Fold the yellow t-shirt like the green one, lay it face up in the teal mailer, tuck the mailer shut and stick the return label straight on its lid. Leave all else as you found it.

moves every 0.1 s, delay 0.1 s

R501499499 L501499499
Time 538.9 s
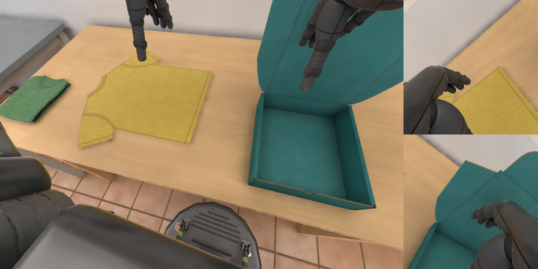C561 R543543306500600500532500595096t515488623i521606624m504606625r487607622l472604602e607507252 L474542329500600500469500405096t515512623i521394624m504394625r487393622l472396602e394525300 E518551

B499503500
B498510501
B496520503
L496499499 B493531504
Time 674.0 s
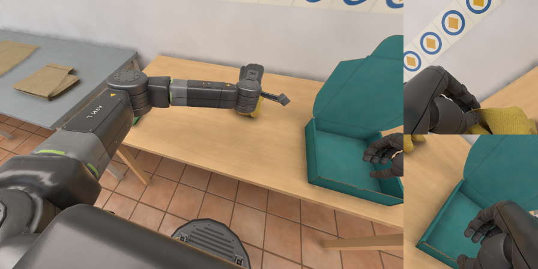C554 R604589287500600499532501595027t515526624i521568625m504567626r487567622l472570609e633546195 L549593376520580557474561425000t514461625i520446626m504449626r487453622l472451609e454563327 E518551

L496505491
L496504490499500501500
L496505490
L496505490498500500500
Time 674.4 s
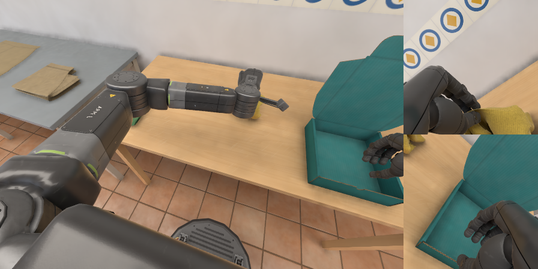C553 R604589287500600499532501595027t515526624i521568625m504567626r487567622l472570609e634546195 L548596373519580556474559424000t514461625i520446626m504449626r487453622l472451609e453564327 E518551

L495507490
L495507489499499501500
L496507489499500501500
L496506489498500501500
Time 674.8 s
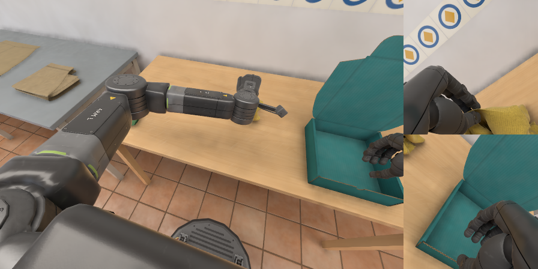C553 R604589287500600499532501595027t515526624i521568625m504567626r487567622l472570609e634546195 L547599368518582555474558423000t514461625i520446626m504449626r487453622l472451609e452566327 E518551

L495507489
L495507489499500500500
L495508489498500500500e499502500
L495508489498500501500e499501500
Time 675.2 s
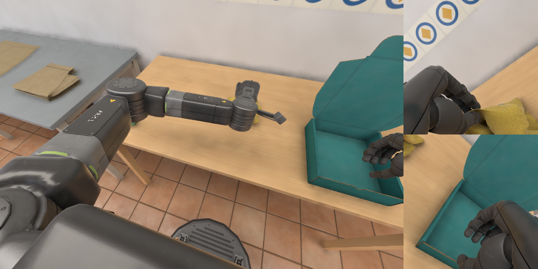C554 R604589287500600499532501595027t515526624i521568625m504567626r487567622l472570609e634546195 L545603364518583553474556421000t514461625i520447626m504449626r487453622l472451609e451568327 E518551

L496508489498500501500e500502499
L496509489497500501500
L495509489497500501500
L495509489497500501500
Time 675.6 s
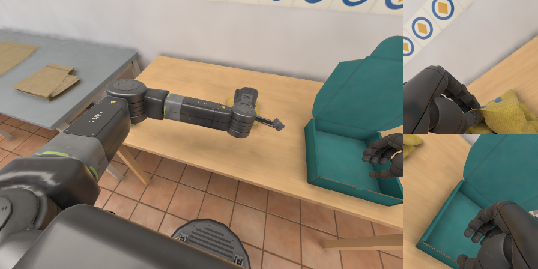C553 R604589287500600499532500595027t515526624i521568625m504567626r487567622l472570609e634546195 L544607359516585550473552419000t514461625i520447626m504449626r487453622l472451609e450569326 E518551

L495509489497500501500
L495510490497500501500
L496510489
L496510489497500500500
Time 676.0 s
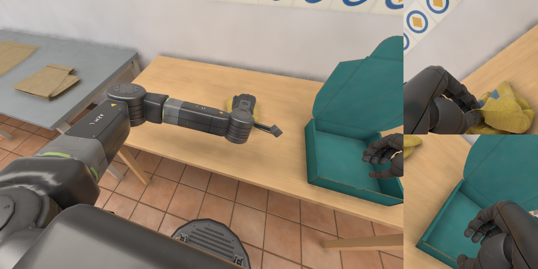C553 R604589287500600499532501595027t515526624i521568625m504567626r487567622l472570609e634546195 L542612355515587547472549417000t514461625i520447626m504449626r487453622l472451609e449572326 E518551

L496509489497500501500
L495508491497500501500
L496509490498500501500e500502500
L495509490497500501500
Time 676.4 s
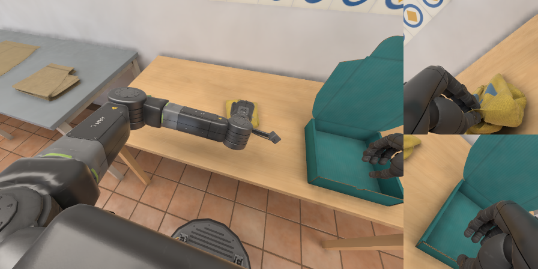C553 R604589287500600499532501595027t515526624i521568625m504567626r487567622l472570609e634546195 L540616351514589543471545416000t514461625i520447626m504449626r487453622l472451609e449574325 E518551

L496509490497500501500
L496508490497500501500
L496508490496500501500
L496507491496500501500
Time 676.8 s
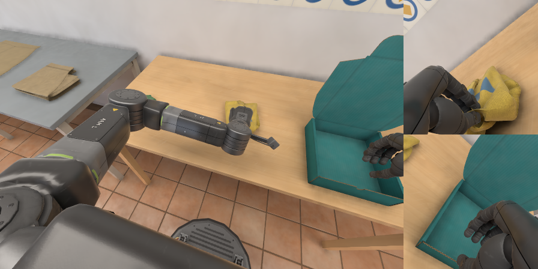C553 R604589287500600499532500595027t515526624i521568625m504567626r487567622l472570609e634546195 L539619347513591539471542414000t514461625i520447626m504449626r487453622l472451609e449575325 E518551

L496507491496500501500
L496507491496500501500
L496507492496500501500
L496507492497500501500
